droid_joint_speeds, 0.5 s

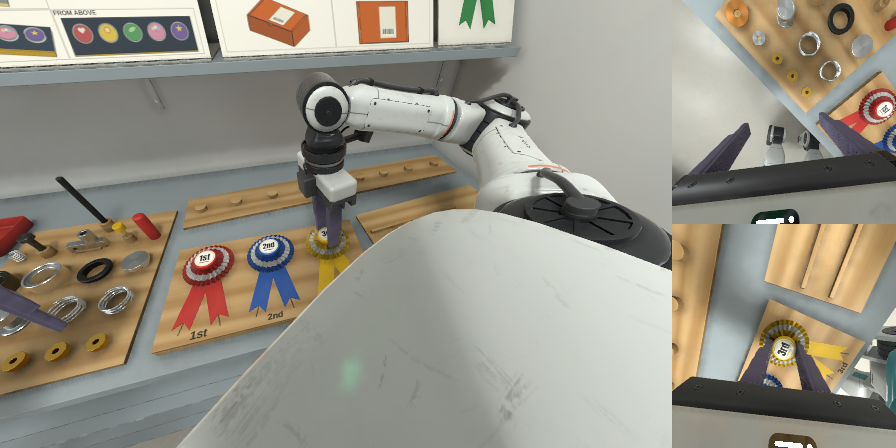R joints 74 74 -63 129 94 -102 167, 336 -307 54, 0 0 -100, -93 37 0, 43. L joints 118 34 -104 100 -66 88 -100, 441 139 132, 0 0 -100, 30 -95 0, 128. Torso joints 285. Base. Head -52 46. Camera 120 -63 415, 43 -55 -72, -78 -62 0

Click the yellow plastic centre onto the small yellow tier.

[-0.04, 0.01, -0.02, 0.00, -0.04, 0.04, 0.00, 0.74, 0.00, 0.00, 0.00, -0.01, 0.00, 0.00, 0.00, 0.00, 0.000, 0.000, 0.000, 0.000, 0.00, 0.00]
